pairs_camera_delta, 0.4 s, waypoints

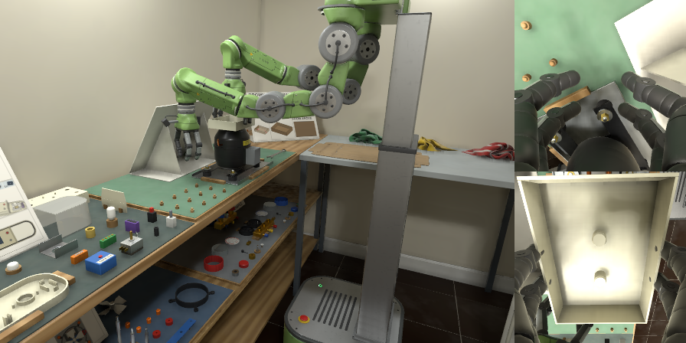R -94 -200 1347, -3 95 30, 91 15 -39, 110, tips 18 -64 148, 18 62 147, -18 62 147, -18 -63 147. L -247 -60 1262, -2 95 30, -58 -25 77, 40, tips 18 28 146, 18 -28 146, -18 -28 146, -18 28 147. Base. Camera 1248, 2 -96 -29

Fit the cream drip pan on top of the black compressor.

R: position x=+0 y=+11 z=+4 rotation rx=+0.1 ry=+0.0 rz=+0.0 grip=-15 thumb thumb_x=+0 thumb_y=+22 thumb_z=+2 index index_x=+0 index_y=-39 index_z=+0 middle middle_x=+0 middle_y=-37 middle_z=+1 ring ring_x=+0 ring_y=+41 ring_z=+0 | L: position x=+1 y=+0 z=+0 grip=-1 thumb thumb_x=+0 thumb_y=+0 thumb_z=+0 index index_x=+0 index_y=+0 index_z=+0 middle middle_x=+0 middle_y=+0 middle_z=+0 ring ring_x=+0 ring_y=+0 ring_z=+0 | base forward=+0 left=+0 turn_left=+0.0
